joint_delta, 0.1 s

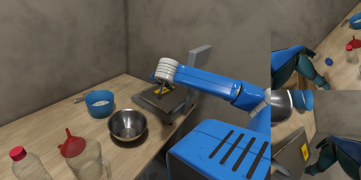R joints -18 87 28 124 40 -84 14, 447 -564 152, -6 -71 -70, 100 -8 0, 51, tips 15 1 124, 15 92 125, 6 44 74. L joints 84 82 -40 127 89 -96 66, 460 192 282, 0 0 -100, -100 0 0, 96, tips 15 12 123, 21 -106 124, 4 -106 125. Torso joints 644. Base. Head -43 31. Camera 118 -62 482, 62 -58 -52, -68 -73 0

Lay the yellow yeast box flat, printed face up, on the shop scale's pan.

done
